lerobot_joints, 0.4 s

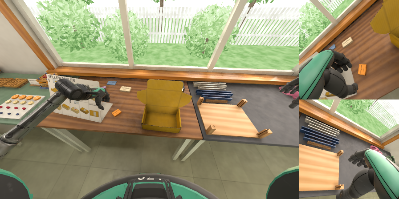R joints -31 67 53 104 59 -78 23, 382 -595 1132, 0 -1 -100, 87 -49 0, 87, tips 15 -4 125, 21 98 126, 4 98 125, -13 98 122, -28 97 106. L joints 15 53 -19 121 41 -73 29, 456 246 1011, 0 0 -100, -99 14 0, 42, tips 15 -18 124, 21 -75 125, 4 -75 126, -12 -75 121, -28 -78 110. Torso joints 374. Base. Head 0 45. Camera 87 -4 1433, 69 0 -73, -1 -100 0
{"right_j1.pos": -30.5, "right_j2.pos": 67.1, "right_j3.pos": 52.8, "right_j4.pos": 104.2, "right_j5.pos": 59.3, "right_j6.pos": -78.2, "right_j7.pos": 23.0, "right_grip.pos": 91, "right_thumb_x.pos": 14.6, "right_thumb_y.pos": -4.4, "right_thumb_z.pos": 124.6, "right_index_x.pos": 20.7, "right_index_y.pos": 97.6, "right_index_z.pos": 125.6, "right_middle_x.pos": 4.2, "right_middle_y.pos": 97.5, "right_middle_z.pos": 125.4, "right_ring_x.pos": -12.9, "right_ring_y.pos": 98.1, "right_ring_z.pos": 122.0, "right_little_x.pos": -27.8, "right_little_y.pos": 96.9, "right_little_z.pos": 106.2, "left_j1.pos": 14.9, "left_j2.pos": 53.5, "left_j3.pos": -18.6, "left_j4.pos": 121.0, "left_j5.pos": 40.6, "left_j6.pos": -73.4, "left_j7.pos": 29.1, "left_grip.pos": 44, "left_thumb_x.pos": 14.7, "left_thumb_y.pos": -18.3, "left_thumb_z.pos": 124.1, "left_index_x.pos": 21.1, "left_index_y.pos": -75.5, "left_index_z.pos": 125.4, "left_middle_x.pos": 4.1, "left_middle_y.pos": -75.1, "left_middle_z.pos": 125.5, "left_ring_x.pos": -12.3, "left_ring_y.pos": -75.5, "left_ring_z.pos": 121.2, "left_little_x.pos": -27.8, "left_little_y.pos": -77.8, "left_little_z.pos": 109.6, "t1.pos": 374.3, "forward.pos": 0.0, "left.pos": 0.0, "turn_left.pos": 0.0, "pan.pos": -0.4, "tilt.pos": 45.4}

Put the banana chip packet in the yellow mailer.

{"right_j1.pos": -30.6, "right_j2.pos": 67.4, "right_j3.pos": 52.6, "right_j4.pos": 104.4, "right_j5.pos": 59.2, "right_j6.pos": -78.3, "right_j7.pos": 23.4, "right_grip.pos": 90, "right_thumb_x.pos": 14.7, "right_thumb_y.pos": -4.3, "right_thumb_z.pos": 124.6, "right_index_x.pos": 20.7, "right_index_y.pos": 97.7, "right_index_z.pos": 125.6, "right_middle_x.pos": 4.2, "right_middle_y.pos": 97.7, "right_middle_z.pos": 125.4, "right_ring_x.pos": -12.8, "right_ring_y.pos": 98.3, "right_ring_z.pos": 122.0, "right_little_x.pos": -28.2, "right_little_y.pos": 98.6, "right_little_z.pos": 105.9, "left_j1.pos": 14.8, "left_j2.pos": 53.5, "left_j3.pos": -18.5, "left_j4.pos": 120.7, "left_j5.pos": 41.0, "left_j6.pos": -73.1, "left_j7.pos": 28.9, "left_grip.pos": 44, "left_thumb_x.pos": 14.8, "left_thumb_y.pos": -18.4, "left_thumb_z.pos": 124.2, "left_index_x.pos": 21.1, "left_index_y.pos": -75.5, "left_index_z.pos": 125.3, "left_middle_x.pos": 4.1, "left_middle_y.pos": -75.0, "left_middle_z.pos": 125.5, "left_ring_x.pos": -12.3, "left_ring_y.pos": -76.2, "left_ring_z.pos": 121.1, "left_little_x.pos": -27.9, "left_little_y.pos": -77.9, "left_little_z.pos": 109.6, "t1.pos": 374.3, "forward.pos": 48.9, "left.pos": 58.3, "turn_left.pos": 11.5, "pan.pos": -0.4, "tilt.pos": 45.4}
